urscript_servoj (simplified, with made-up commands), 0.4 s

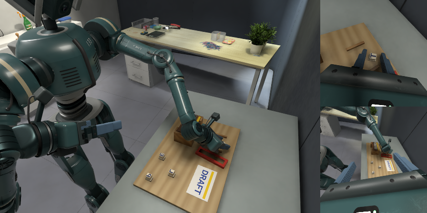R joints 30 38 13 120 -73 98 -51, 383 -206 343, 18 88 -44, 93 -1 37, 110. L joints 82 -1 -126 49 -123 74 118, 651 154 40, 50 57 -65, 75 -66 0, 40. Torso joints 487. Base. Camera 691 -448 675, -38 69 -61, 89 46 -4
right: servoj([0.5152, 0.6711, 0.2190, 2.0947, -1.2744, 1.7172, -0.8837])
right: rq_move(0)
left: servoj([1.4337, -0.0107, -2.1998, 0.8538, -2.1498, 1.2831, 2.0624])
left: rq_move(163)
set_torso([0.487])
set_base([0.000, 0.000, 0.0000])

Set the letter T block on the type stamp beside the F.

left: rq_move(255)
